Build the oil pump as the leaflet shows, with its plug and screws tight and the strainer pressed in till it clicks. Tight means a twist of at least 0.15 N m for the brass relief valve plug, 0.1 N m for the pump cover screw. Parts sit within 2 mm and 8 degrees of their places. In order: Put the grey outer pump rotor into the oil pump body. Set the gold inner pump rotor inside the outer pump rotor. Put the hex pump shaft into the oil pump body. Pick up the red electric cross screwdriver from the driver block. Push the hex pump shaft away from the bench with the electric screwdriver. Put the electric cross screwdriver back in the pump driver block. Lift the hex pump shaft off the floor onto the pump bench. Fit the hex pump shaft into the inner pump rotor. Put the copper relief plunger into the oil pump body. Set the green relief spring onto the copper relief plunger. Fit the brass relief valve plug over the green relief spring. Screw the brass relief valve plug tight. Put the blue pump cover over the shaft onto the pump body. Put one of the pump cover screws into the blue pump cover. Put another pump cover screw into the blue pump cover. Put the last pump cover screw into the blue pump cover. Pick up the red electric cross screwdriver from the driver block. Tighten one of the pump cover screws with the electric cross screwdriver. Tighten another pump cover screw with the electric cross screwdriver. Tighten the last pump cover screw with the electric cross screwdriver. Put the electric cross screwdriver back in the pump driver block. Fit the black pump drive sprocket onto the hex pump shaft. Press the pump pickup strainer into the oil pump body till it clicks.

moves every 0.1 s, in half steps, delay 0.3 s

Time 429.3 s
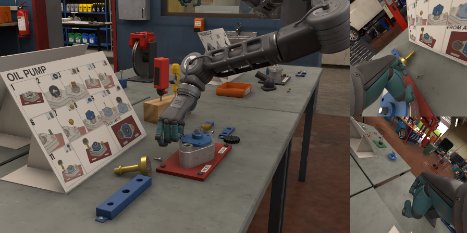C517 R518506722500600500400500505013t517527607i517567608m506543574r490541566e614504752 L499592492500600501556500583016t517475606i517431607m506457573r490460566e591511475

Lm500500497
L494504498498502500500t499506503i499497504m500500505r500500504
L484510494498506500500t499508504i498494504m500500503r500500505
L472520492500510500500
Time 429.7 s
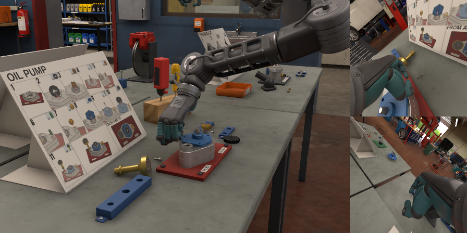C517 R518506722500600500400500505013t517527607i517567608m506543574r490541566e614504752 L499592492500600501556500583000t518463603i519442603m506457569r490460561e591511475

L464530488500512500500m500500502r500500502
L470534490500510500500m500500502
L484536494m500500502
L494530498m500499501
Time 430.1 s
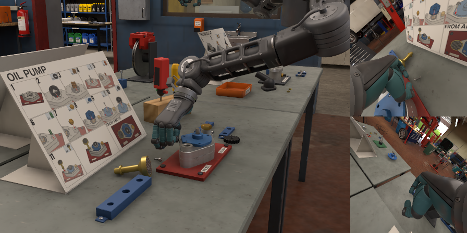C517 R518506722500600500400500505013t517527607i517567608m506543574r490541566e614504752 L495595490500600500560500580007t517469606i518437607m506457571r490460565e590513476

L500524500
L500514500
hold
hold
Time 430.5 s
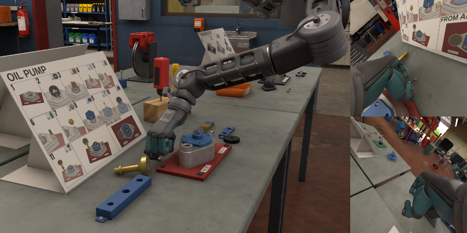C517 R518506722500600500400500505013t517527607i517567608m506543574r490541566e614504752 L492601489500600500563500578008t517470607i518437607m506457574r490460566e588518479

L500500500500502500500
hold
hold
hold
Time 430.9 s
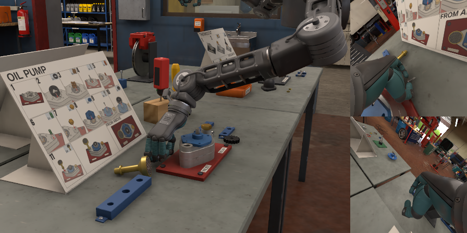C517 R518506722500600500400500505013t517527607i517567608m506543574r490541566e614504752 L492602489500600500562500578008t517470607i518437607m506456574r490460566e588519480

hold
L500502500
L500506500
L500508500
L500506500
L500506500
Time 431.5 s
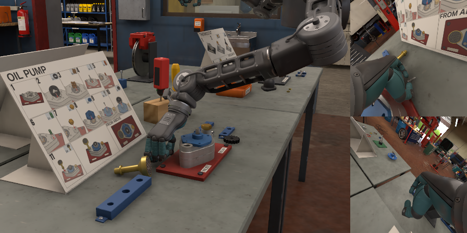C517 R518506722500600500400500505013t517527607i517567608m506543574r490541566e614504752 L492603489500600500563500578008t517470607i518437607m506456574r490460566e588519480

L500506500
L500508500
L502500500
Li500499501
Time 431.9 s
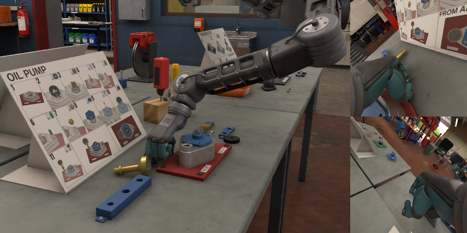C517 R518506722500600500400500505013t517527607i517567608m506543574r490541566e614504752 L492604489500600500563500578008t517470606i518437607m506456574r490460566e588520480

hold
L500500500
hold
hold
Lt500495500i500505500
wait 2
Li501505500
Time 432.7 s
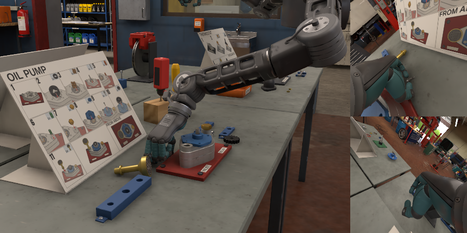C517 R518506722500600500400500505013t517527607i517567608m506543574r490541566e614504752 L492604489500600500563500578008t518470607i518436608m506456574r490460566e588520480

Lt500499500i501505500
Lt500503500i500501500
L500502500500498500500t500500499i500500499m500500499r500500498
Lm500500497r500500497
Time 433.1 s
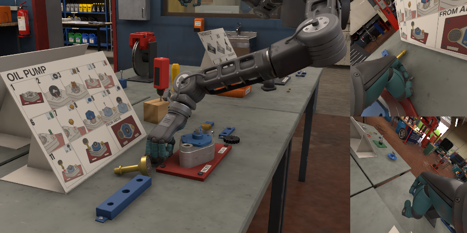C517 R518506722500600500400500505013t517527607i517567608m506543574r490541566e614504752 L492604489500600500563500578001t518465607i518441608m506456574r490460566e588520480

L500500500t500497498i500502499
L500496500i500502500m500500497r500500497
L500492500m500500497r500499498
L500488500r500499498
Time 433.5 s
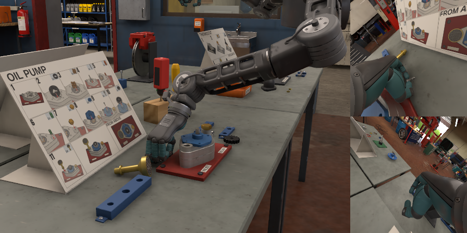C517 R518506722500600500400500505013t517527607i517567608m506543574r490541566e614504752 L492604489500600500562500578002t517466606i519443607m506456573r490460564e587520480

L500488500i500502499
Lt500498500
hold
hold
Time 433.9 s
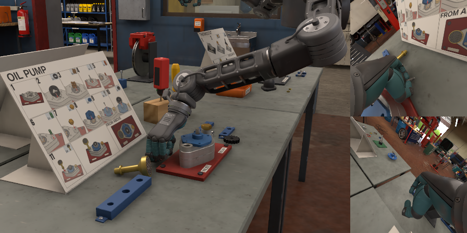C517 R518506722500600500400500505013t517527607i517567608m506543574r490541566e614504752 L492603489500600500562500578000t517465605i518443608m507456569r490459562e588519480

L500478500
L500456500498502500500
L504440502494506494500
L512440506488510484500
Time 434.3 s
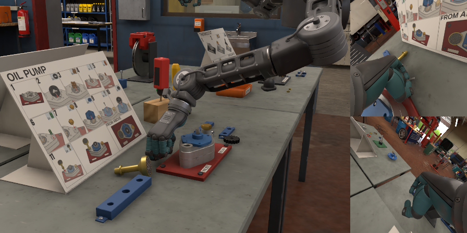C517 R518506722500600500400500505013t517527607i517567608m506543574r490541566e614504752 L492602489500600500562500578000t517465606i518443608m507456569r490459561e588519480

L522450510476518474500
L530462512466526466500
L534470516460530462500
L536470518458530462500
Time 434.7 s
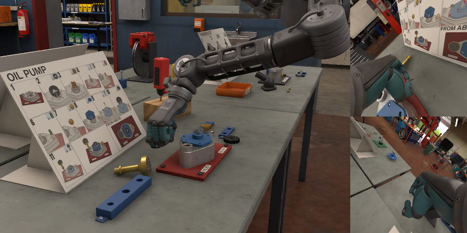C517 R518506722500600500400500505013t517527607i517567608m506543574r490541566e614504752 L493591489505600496565500576000t517465606i518443608m507456569r490459561e588514477

L536472516456528464500
L536474516454528466500
L534478514456526472500
L530484512462522478500
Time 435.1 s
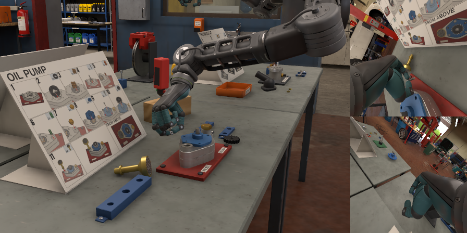C517 R518506722500600500400500505013t517527607i517567608m506543574r490541566e614504752 L500584491524592468579501562000t517465606i518443608m507456569r490459561e585514478

L520496508476514486500
L510510506488508492500
L504514502
L502514498
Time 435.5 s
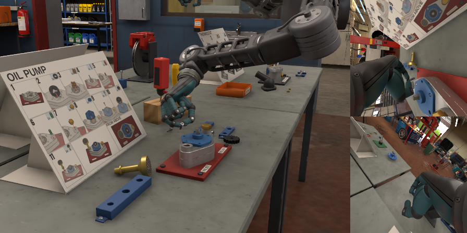C517 R518506722500600500400500505013t517527607i517567608m506543574r490541566e614504752 L507578493532572438589500546000t517465606i518443608m507456569r490459561e583515480

L500508498498500500500
L500506500
hold
hold
